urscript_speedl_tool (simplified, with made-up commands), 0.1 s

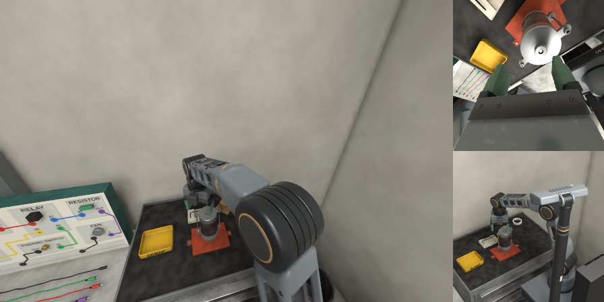R -105 464 428, 0 100 -1, 96 0 -29, 78. Base. Camera 673, 0 46 89, 100 0 0

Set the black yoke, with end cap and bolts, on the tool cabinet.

speedl(in_tool([0.029, 0.038, -0.001, 0.04, -0.02, 1.18]), a=5)
rq_move(0)
set_base([0.000, 0.000, 0.00])
